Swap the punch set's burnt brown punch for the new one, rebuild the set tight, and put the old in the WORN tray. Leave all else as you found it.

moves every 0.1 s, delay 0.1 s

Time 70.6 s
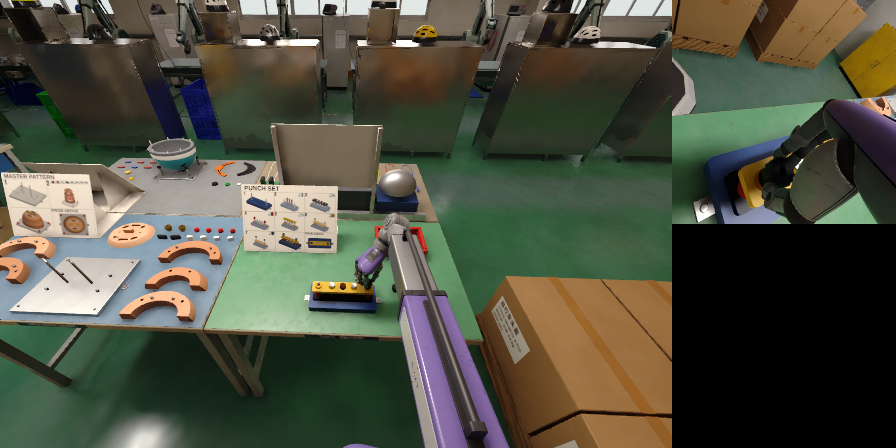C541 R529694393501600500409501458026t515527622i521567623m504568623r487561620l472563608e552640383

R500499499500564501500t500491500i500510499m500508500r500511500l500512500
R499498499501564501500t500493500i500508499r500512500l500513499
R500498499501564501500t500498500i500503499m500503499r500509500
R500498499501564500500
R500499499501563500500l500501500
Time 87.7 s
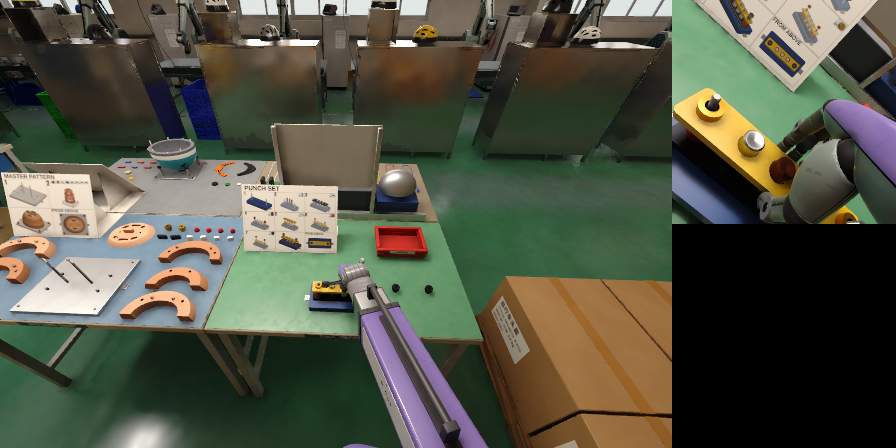C541 R507703395496600500493500600042t515517622i521574623m504574623r487571620l472573608e521647344

Rt502521494i500485497m500493498
Rr500495499
Rt501522494i499483497m500492498r501494498l500497500
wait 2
R501495499t501523494i500484497r500496499
R501490499
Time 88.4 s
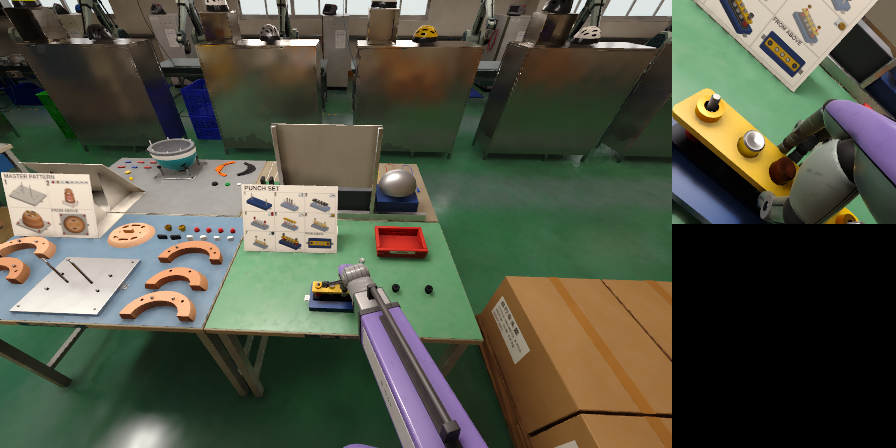C541 R507702395496600500493500600039t515518622i520573623m504572622r488570620l473568607e521646344

R501483499
R501478499
R501474499
R500473499
R500478499
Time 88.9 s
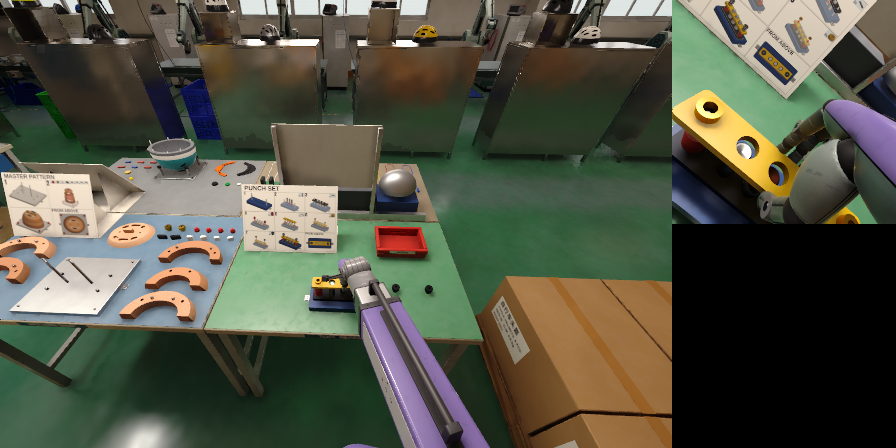C541 R507693395496600500493500600039t515518622i521573623m504571622r487569619l473567607e521639343

R501484499
R501491499
hold
hold
hold
R507497500
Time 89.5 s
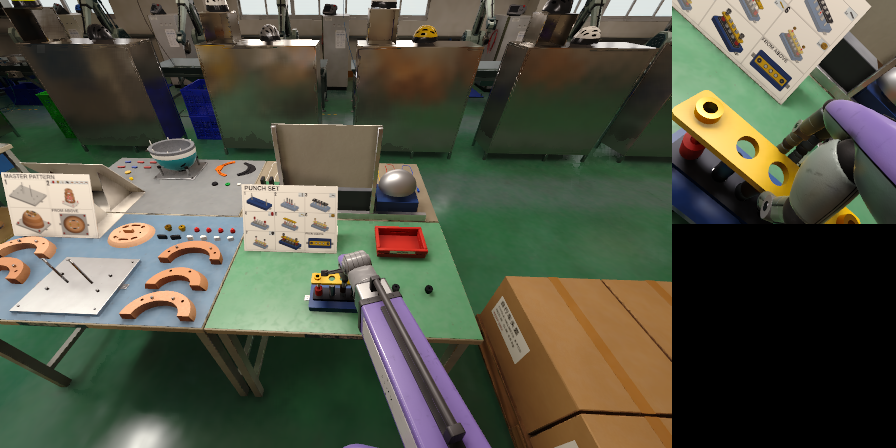C541 R507689395496600500493500600039t515518622i521573623m504571622r487569619l473567607e521636343

R514496501
R525494503
R533494504
R544493505
R551493506
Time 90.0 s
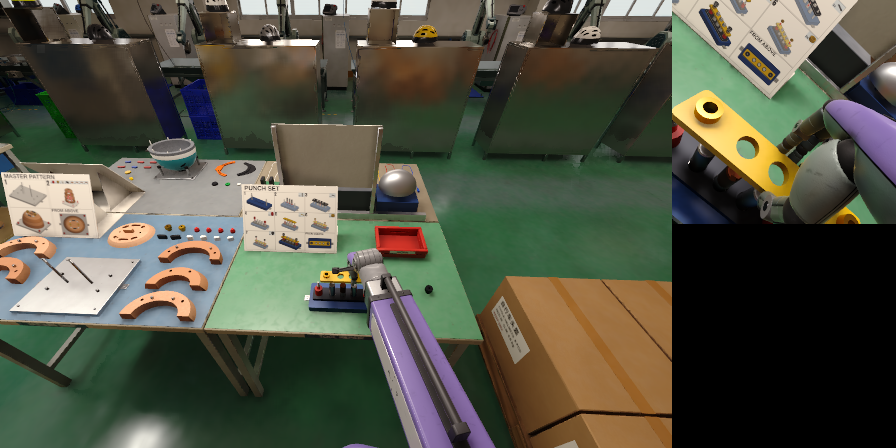C541 R516688396496600500493500600039t515518622i521573623m504571622r487569619l473567607e527635344

R556494507
R558496508
R560498508
R560501507
R560505507
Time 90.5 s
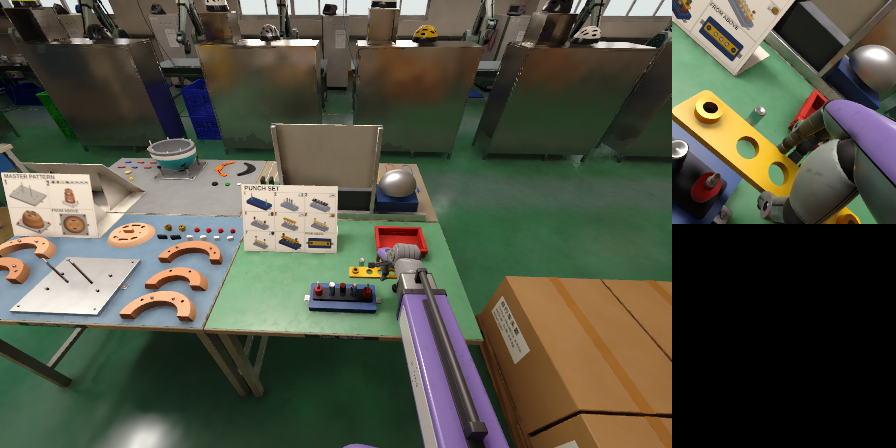C541 R543686400496600500493500600039t515518622i521572623m504571622r487569619l473567607e548633347

R558510507
R554518507
R548525506
R539532504t500523494m501494499
R529535503
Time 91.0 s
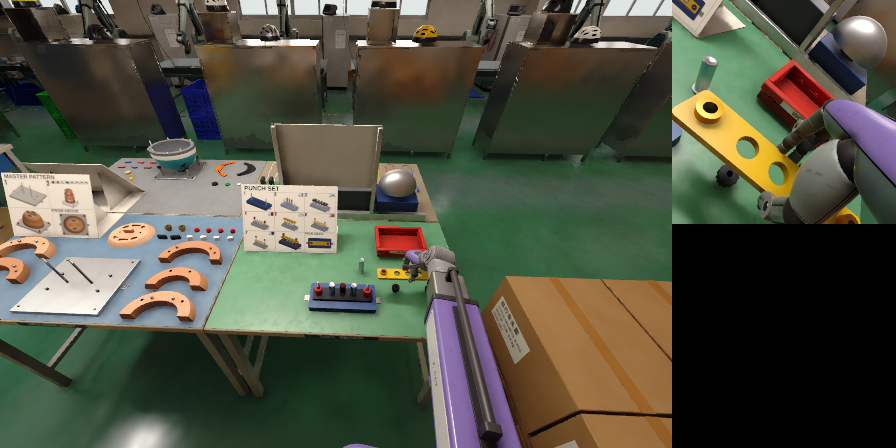C541 R569695404496600500493500600039t515518622i521572623m504571622r487569619l473567607e570639352

R518535501
R510531500
R504523499
R501516499
R500510499
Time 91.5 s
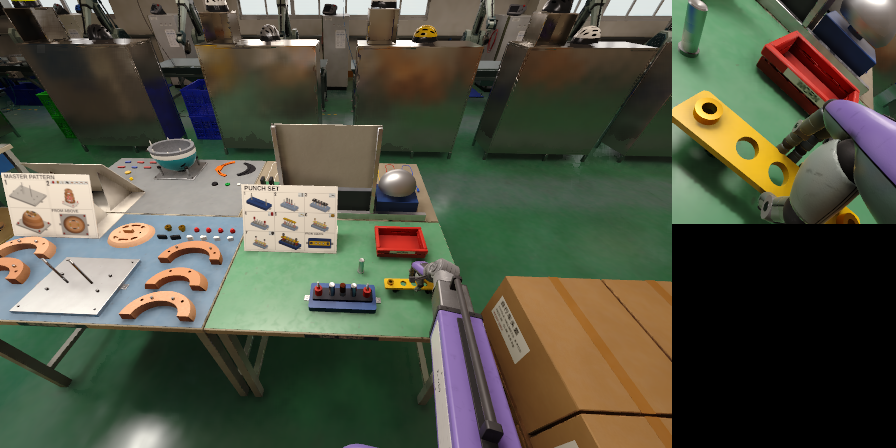C541 R575710405496600500493500600039t515518622i521572623m504571623r487570619l473567607e577653354

R500508499t500518496i500488498m500495499r500497499
R500505499t500506499i500496500m500498500r500499500
Rt500499500i500501500m500501500r500501500
Rl500501500
R500500499i500501500m500501500r500501500l500502500
Rt500499500i500501500m500501500r500501500
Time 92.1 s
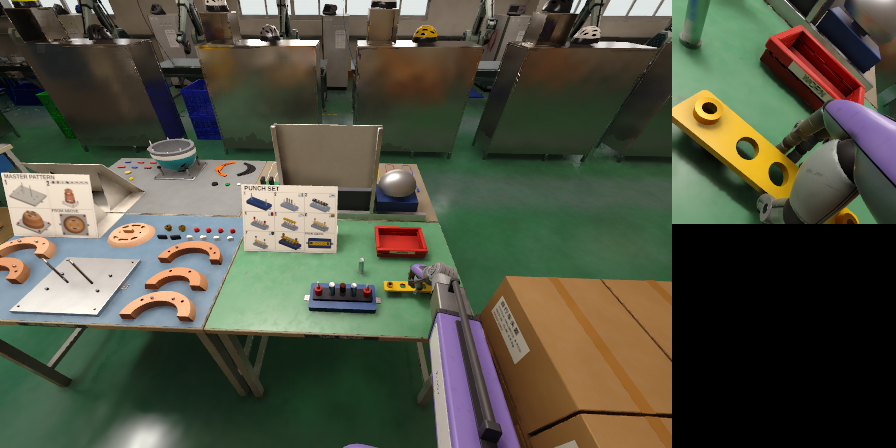C541 R575714405496600500493500600043t515516622i521574623m504573623r487571620l473568607e577656354

Rt500497500i500503500m500503500r500503500l500504500
R501499500t500494500i500507500m500508500r500508500l500508500
Rt500493500i500510500m500511500r500513500l500512499
Rt500496500r500511500l500513498
Rt500499500l500510498
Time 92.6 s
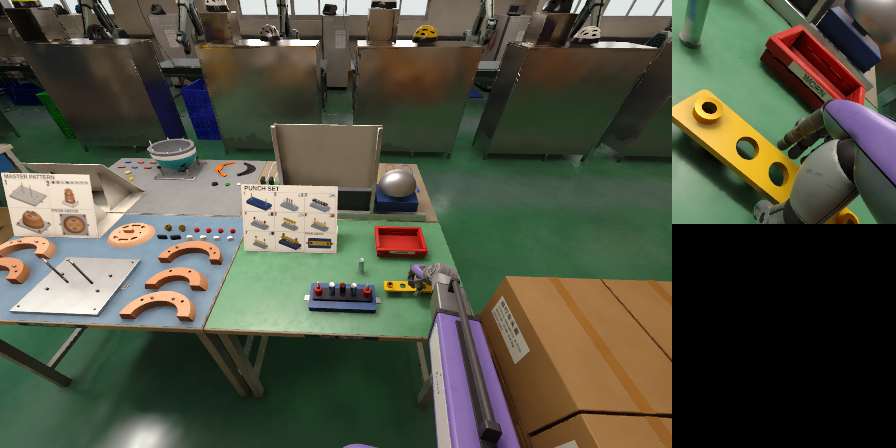C541 R575714405496600500493500600058t515509622i521583623m504582623r487581620l473579607e577656354

R501499500t500501500
hold
hold
hold
R500492499
R499485499t500498500i500502500m500503500r500503500l500502499
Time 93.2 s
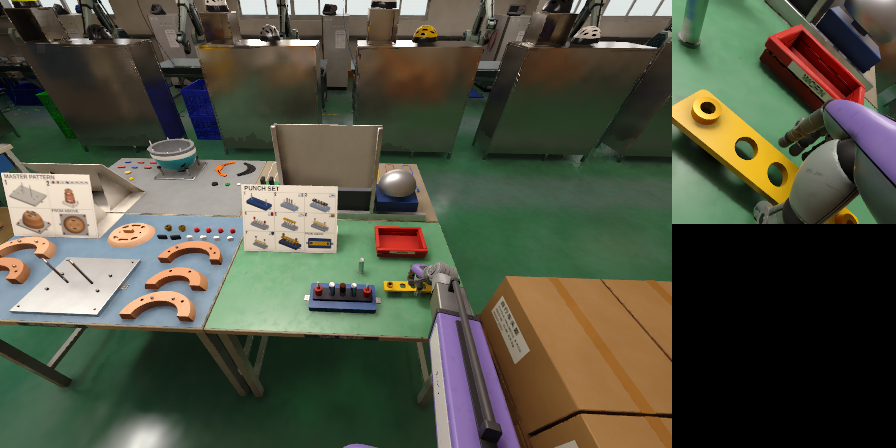C541 R575714405496600500493500600060t515510622i521585623m504585623r487585620l473586605e577656354

R493478498t500496500i500504500m500505500r500504500l500504499
R485475497m500504500
R470473495
R457474493
R448477492500500501500
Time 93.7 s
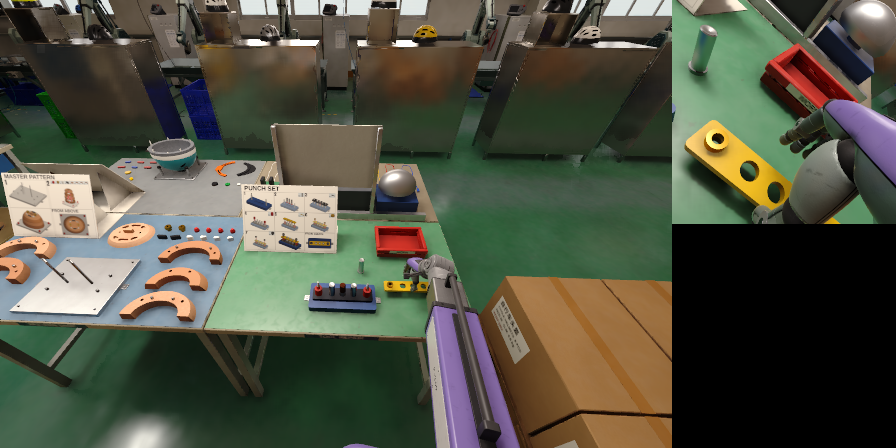C541 R567703404496600500493500600068t515506622i521589623m504589623r487589620l472590604e572648353

R444480491
R444482491
R443484491500499502500
R443487491
R442490491
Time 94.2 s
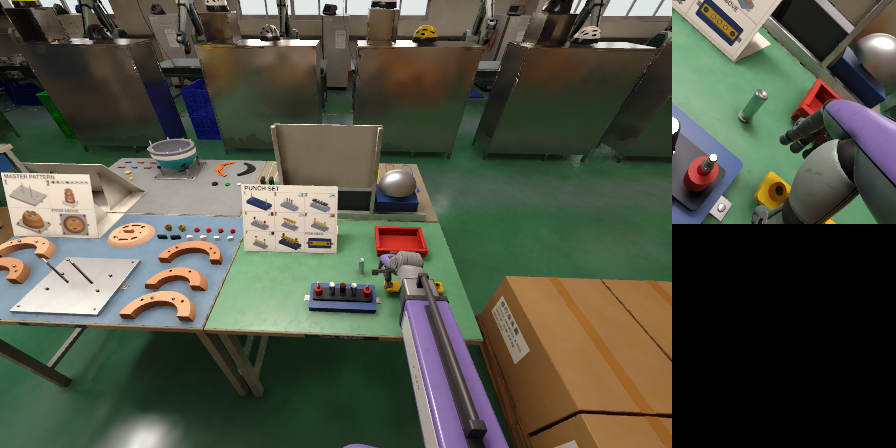C541 R541694400495600500493500600068t515506622i521589623m504589623r487589620l472590604e551640348

R441495491500500501500
R443501492
R448513492500500502500
R456524493
R469534495
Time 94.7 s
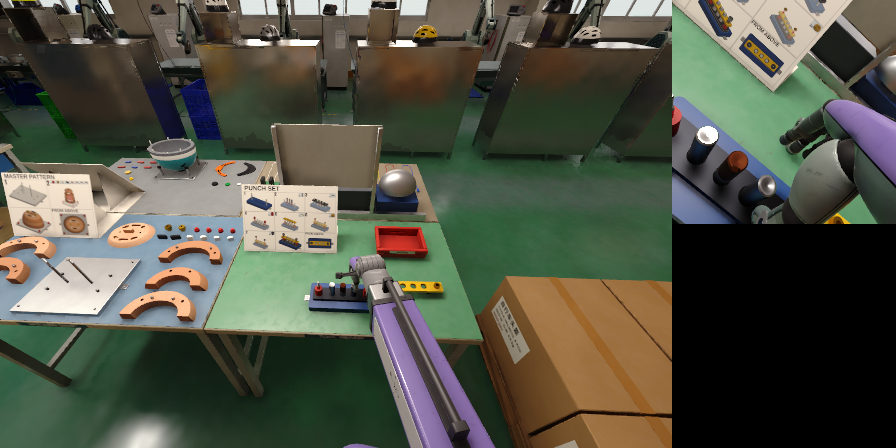C541 R514696396494600500493500600068t515506622i521589623m504589623r487589620l472590604e529640345

R482538497
R492534498500500501500
R498526498t500501500i500499500m500498500r500499500l500499501
R501516499t500505500i500495500m500495500r500496500l500496501
R501510499t500508500i500492500m500492500r500492500l500493502
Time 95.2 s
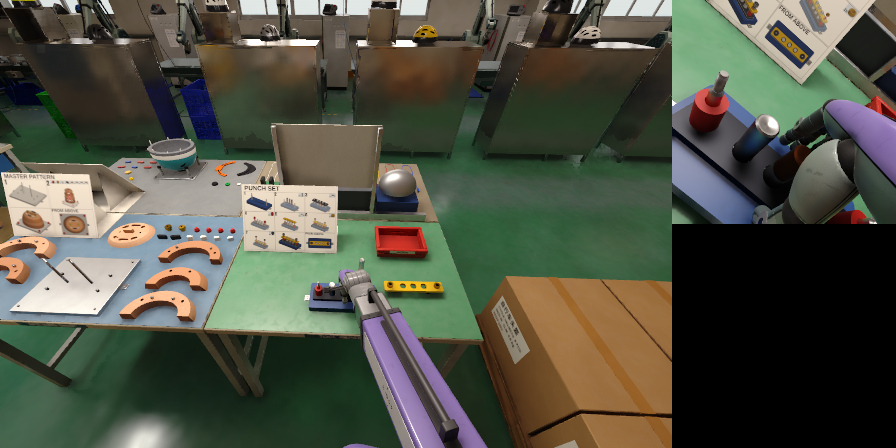C541 R507711395493600499493500600067t515506622i521588623m504588623r487589620l472590604e522653345

R501504499t500511500i500490500m500490500r500490500l500491503
Rt500509500i500489500m500489500r500489500
Rt500496500i500495500m500495500r500495500l500493501
Rt500494500i499500500m500495500r500495500l500497501
Rt500502500i500498500m500499500r500496500l500495501
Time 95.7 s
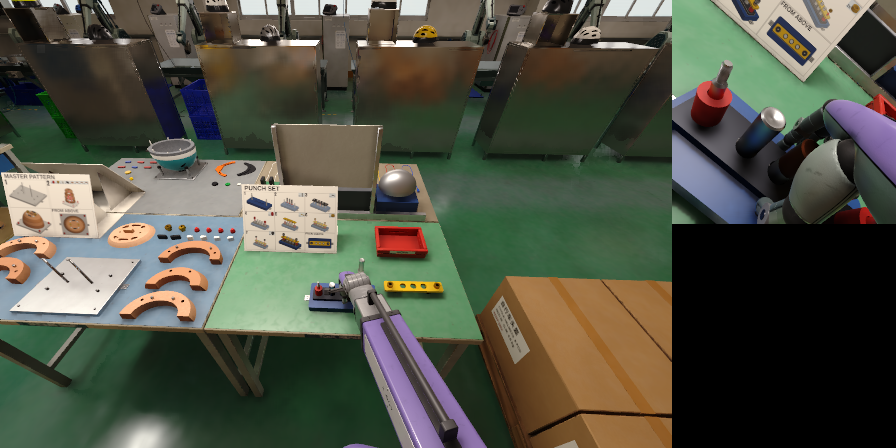C541 R507713395493600500493500600051t515512622i521578623m504577623r487576620l472578607e522655345

R501501499t501514498i500492499m500496499
Rt502523496i500487499m500493499r501496499
Rt502523495i500487498m500492498r501495499
Rt502525494i499484498m500490498l500499500
R501498499l500496500
R501493499
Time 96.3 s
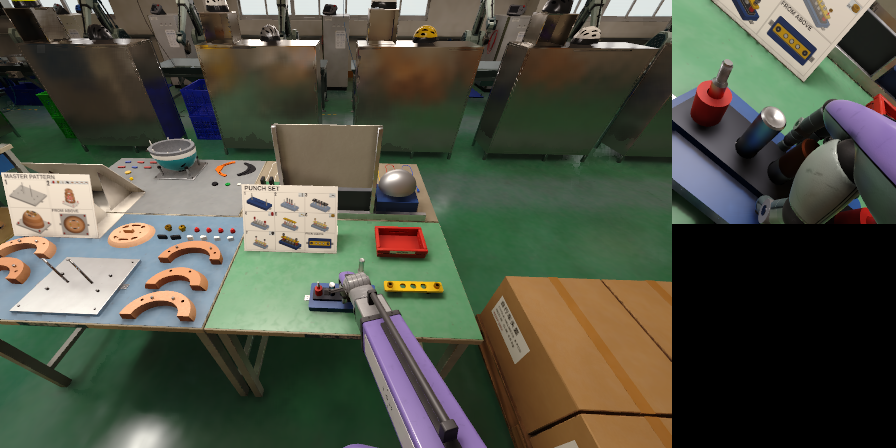C541 R507713395493600500492500600047t515514622i521577623m504575623r488574620l472573608e522655345

R501486500i500484498
R501478500
R501473499
R501471499
R501470499
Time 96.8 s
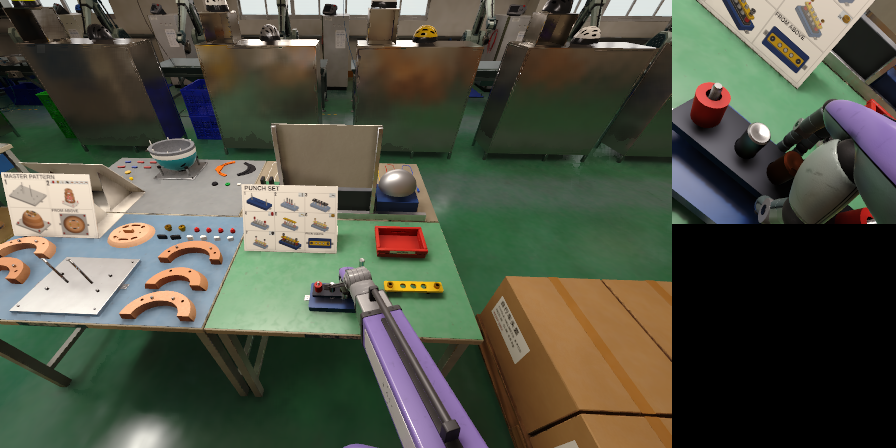C541 R507705395493600499493500600047t516514622i521576623m504575623r488573620l472570608e522650344

R501471499
R500471499
R500473499
R501476499t500525494
R501481499
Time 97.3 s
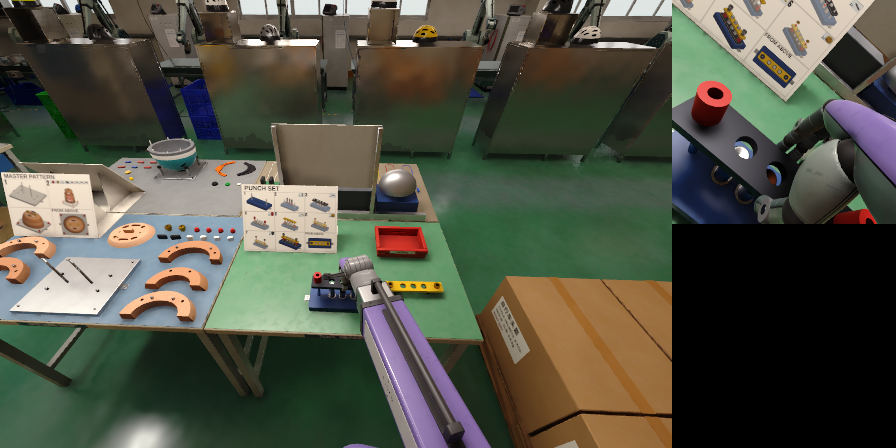C541 R507693395493600499493500600047t516514622i521577623m504575623r488573620l472570608e522639344

R501488499
hold
hold
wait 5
Rt499525494r500496499
hold
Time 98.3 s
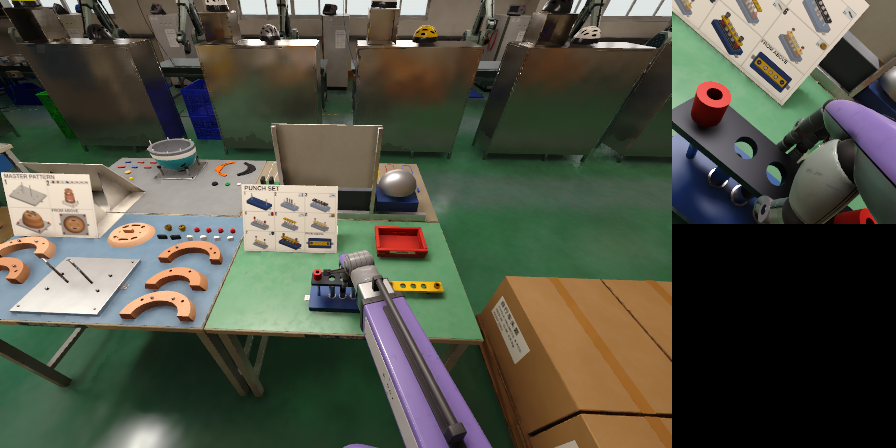C541 R507689395493600499493500600047t516514622i521576623m504575623r488573620l472570608e523636343

hold
R494497498
R486496498
R475495497
R466494497
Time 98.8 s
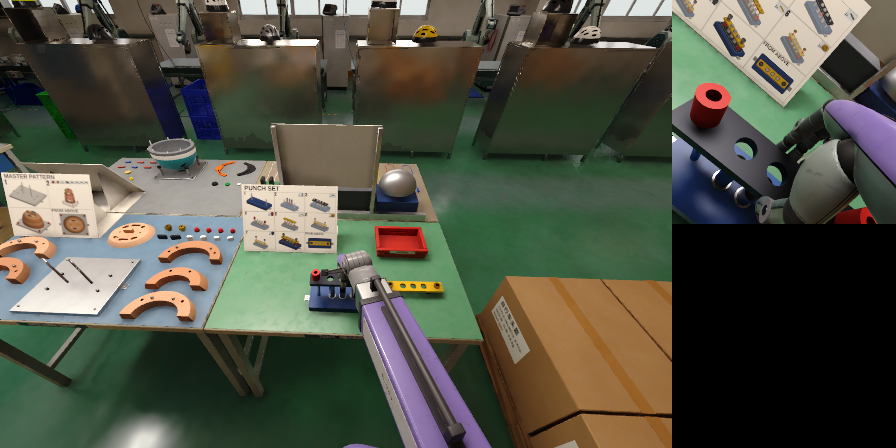C541 R504689395493600499493500600047t515514622i521576623m504575623r487573619l472570608e518635343

R455493496
R447493496
R441494496
R440496496500499501500
R440499495
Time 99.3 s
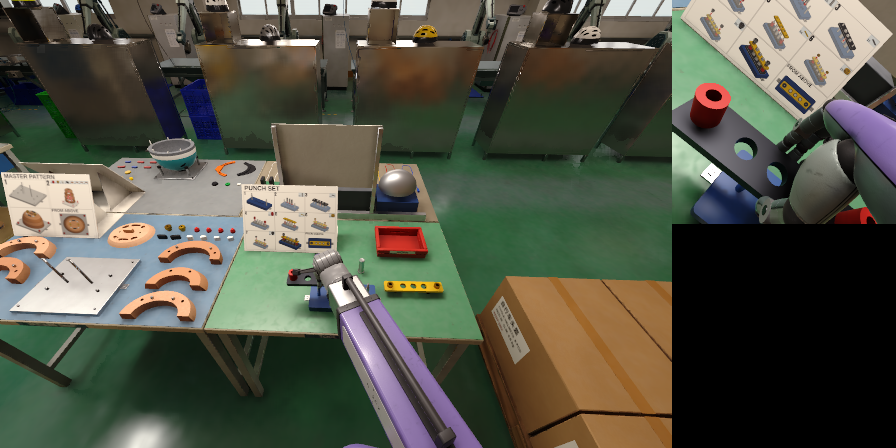C541 R483687393494600499493500600047t515514622i521576623m504575623r487573619l472570608e503634343

R440503495
R440510496
R442516496
R448524496
R456530496
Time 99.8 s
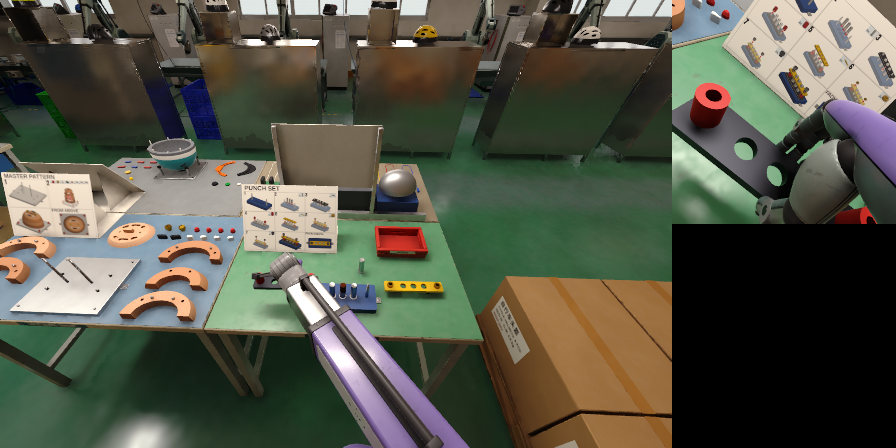C541 R452692392493600499492500600047t515514622i521576623m504575623r487573619l472570608e474639344

R466538497
R474542498
R485539498
R492533499
R498525499
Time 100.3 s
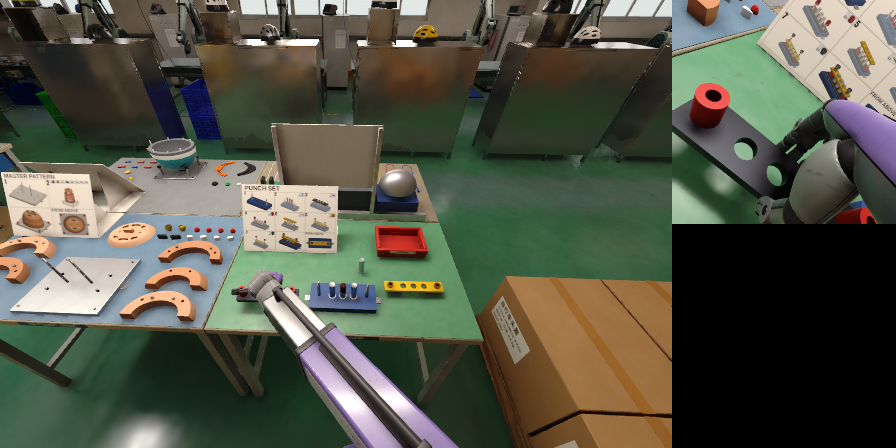C541 R438709391493600499492500600047t515514622i521576623m504575623r487573619l472570608e464653345

R500518499
R501512499
R501508499t500519496i500488499m501494499r500497500
R501505499t500507499i500496500m500498500r500499500
Rt500499500i500501500m500501500r500501500
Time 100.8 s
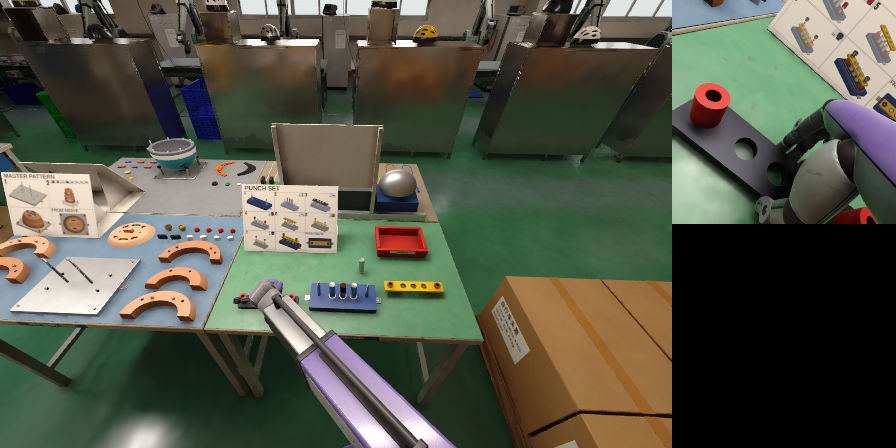C541 R437719391493600499492500600047t515514622i521576623m504575623r487573620l472570608e463661345

Rl500501500
R501500500t500499500m500501500r500501500l500502500
Rt500499500i500501500m500501500
Rt500497500i500503500m500503500r500503500l500504500
Rt500495499i500507500m500509500r500508500l500508499
Rt500493499i500509500m500514500r500512500l500513498
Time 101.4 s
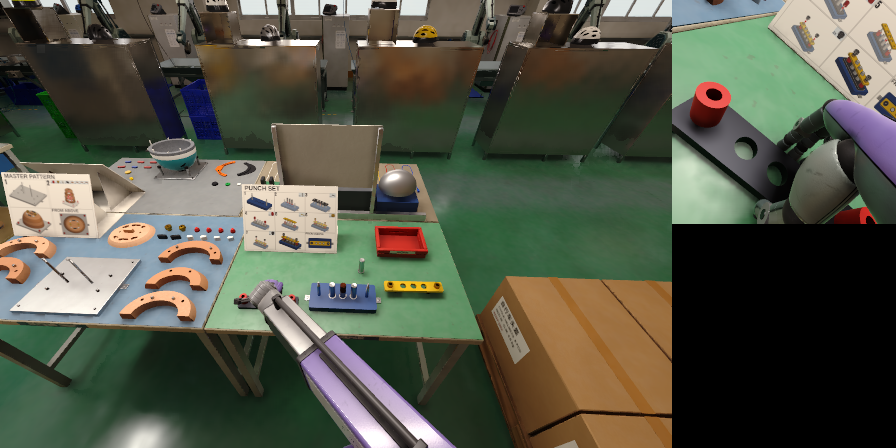C541 R437719391493600499492500600053t515510623i521580623m504577623r487577620l472574608e463662345

Ri500508499m500516499r500511500l500514497
Rt500498500m500513499
Rt500501500m500507499l500506498
R501495499m500498500
R501488499m500494501
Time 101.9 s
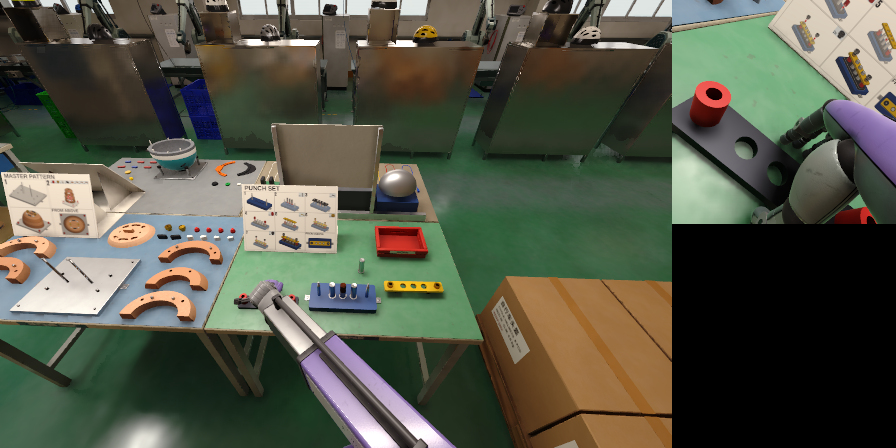C541 R437719391493600499492500600072t515506622i521589623m504595622r487589620l472590604e463662345

R505480500500499500500
R510474500
R524472501500498499500
R538473501500497498500m500499500l500499500
R550477502500494498500t500503500i500496500m500496500r500497500l500497501
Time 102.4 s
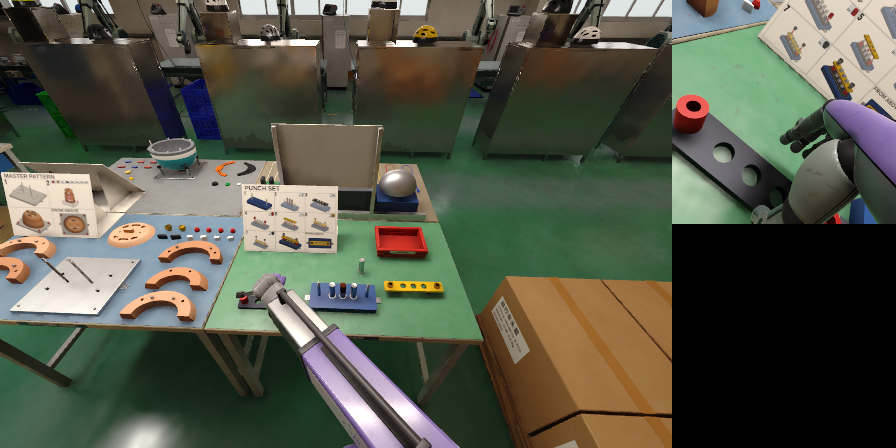C541 R443709391494600499490500599069t515506622i521589623m504589623r487589620l472590604e466654345

R555479502501493499500t500507500i500493500m500493500r500493500l500494502
R558482503501492499500t500510500i500490500m500490500r500490500l500494502
R559484503500491498500t500510500i500489500m500489500r500489500l500492502
R558486503500491498500t500507500i500494500m500495500r500495500l500491502
R558487502500491498500t500505500i500495500m500495500r500495500l500496501
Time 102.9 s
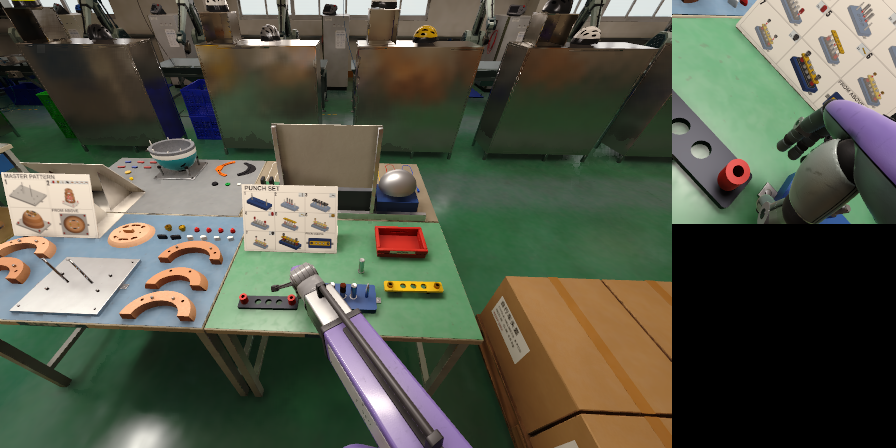C541 R469701392496600499477500597046t515516622i521577623m504577623r487578620l472581606e490646345

R559488502501492498500t500505500i500497500m500496500r500497500l500497501
R559488502501492498500t500498500i500497500m500497500l500498500
R557490502500493498500t500495500i499500500l500499500
R552492502500494498500t500498500i500499500l500499500
R542498502500496499500t500504500l500499500
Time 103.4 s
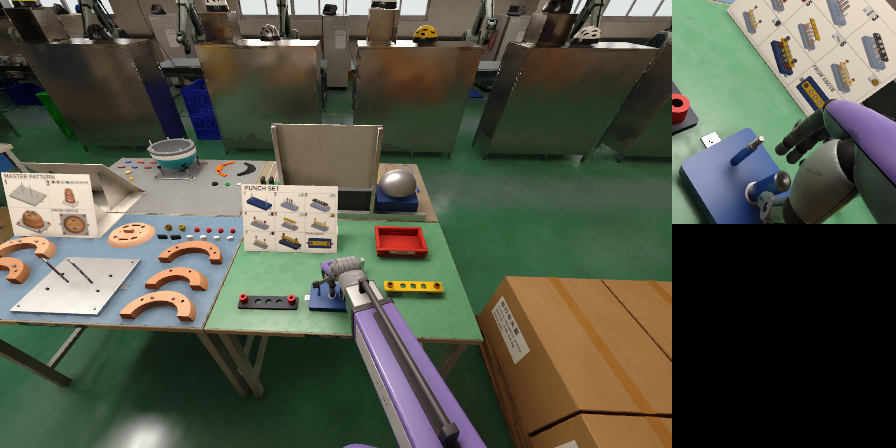C541 R498695394499600500464500593042t515517622i521574623m504573623r487574620l472576607e519641345

R529503501501497499500t500508499i500496500m500498500
R516509500t500501500i500501500m500499500
R507514500t500501500i500501500r500499500l500499500
R503515499t500503500i500497500m500497500r500495500l500496500
R501512499t500508500i500492500m500493500r500492500l500493500
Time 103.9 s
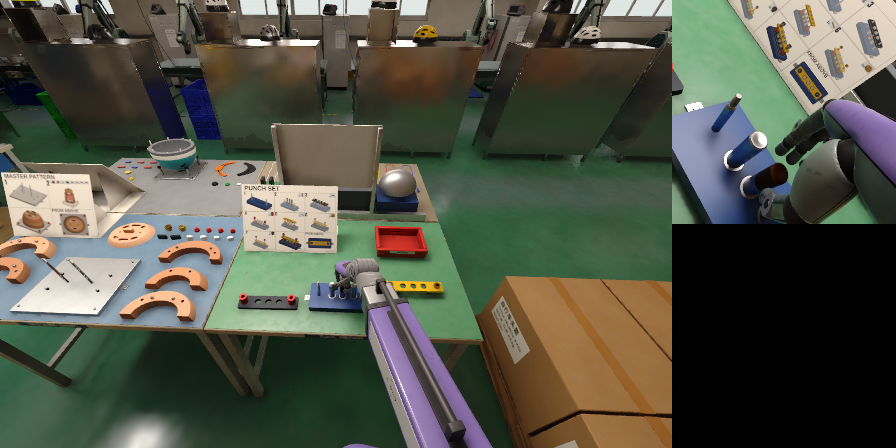C541 R506699394500600500461500592036t515521622i521573623m504572623r487574620l472575607e526643346

R501506499t500511500i500490500m500490500r500490500l500491500
R500502499t500511500i500490499m500489500r500494500
Rt500508500i500494499m500495500r500493500l500494500
Rt500500499i500499500m500499500r500494500l500496500
Rt501509496i500496499m500497498l500495500
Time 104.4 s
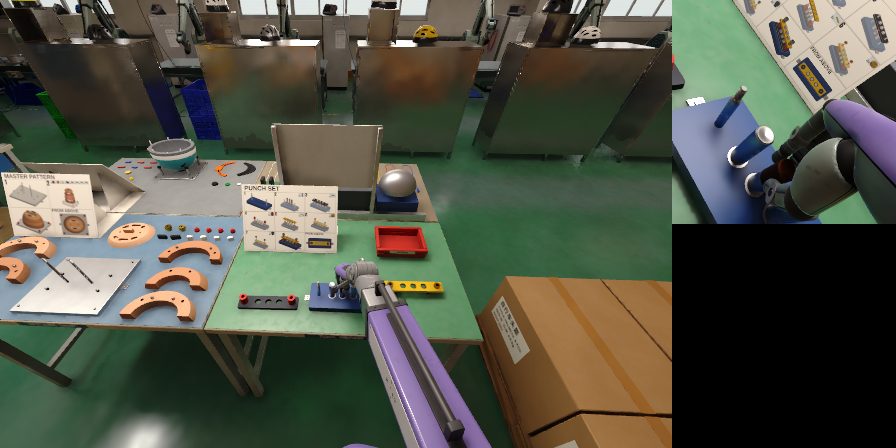C541 R506702394500600500461500592016t515531623i521562623m504562624r487562620l472564607e526646346

Rt502517493i500491498m500495497
Rt502521491i499489497m500493497
R501498500t502519492
R501493500t501512496i499492498m501494498r500499500l500499500
R501488500i500491498
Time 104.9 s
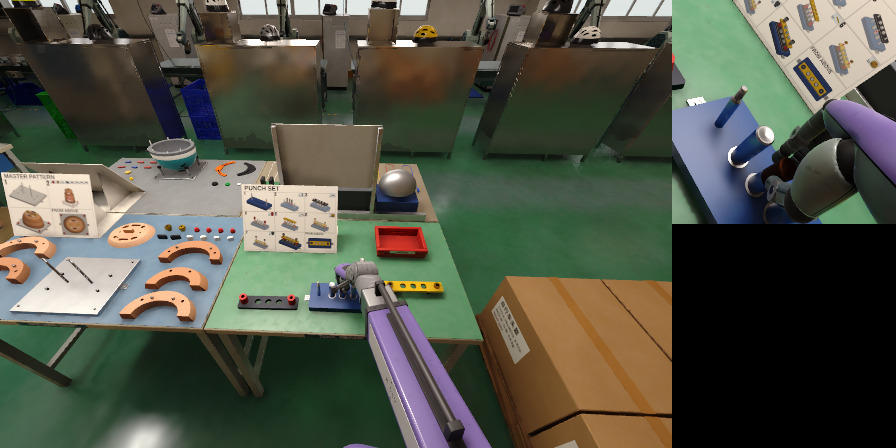C541 R506702394500600500461500592014t515534621i521562623m503563623r487558620l472560607e526646346

R501482500
R500480505
R499485515500501500500t502515495m500493498
R498494527500502500500t502518493i499491497m500493497
R496503540500503500500t502520492i499490497m500492497
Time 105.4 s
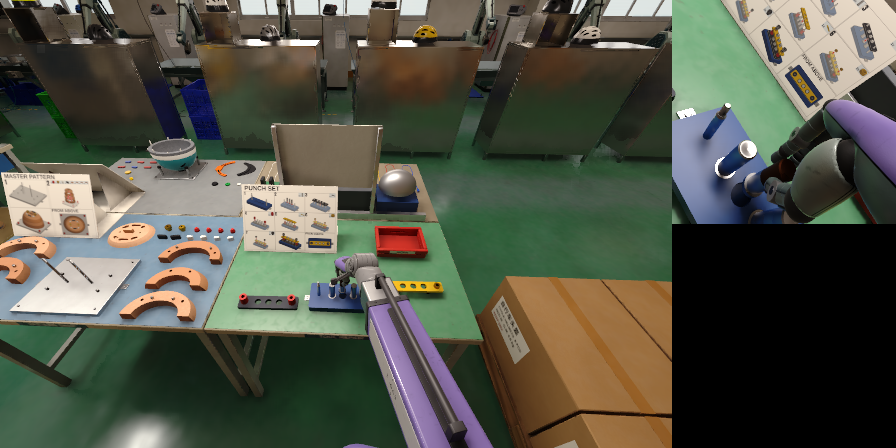C541 R506695398500600500462500592014t515533621i522561623m504562623r487557620l472559607e525641348

R495507548500503500500i499489497
R495509550500503500500
R495509546501503500500i499488497
R496510536501503500500
R498512523
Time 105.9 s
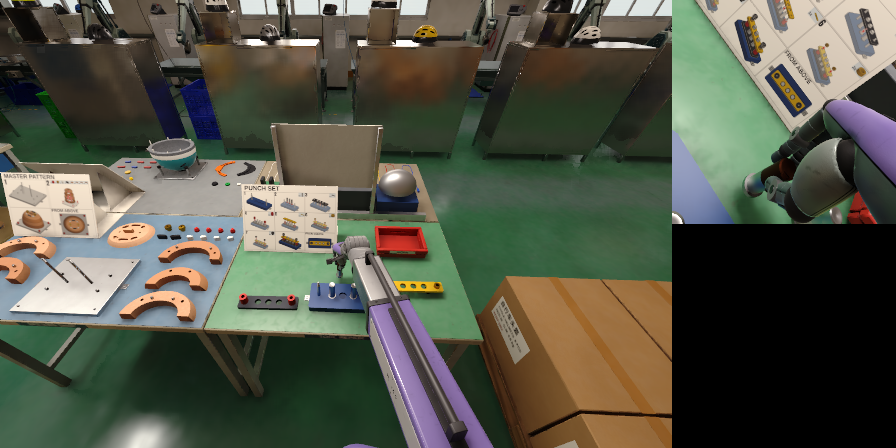C541 R503700420500600499467501594014t515533621i521561623m504562623r487557620l472559607e522644369

R499512511
R500511503
R501508499
R501506499t502513495i499493498m501494497
R501503499t500503499i500498499m500499499
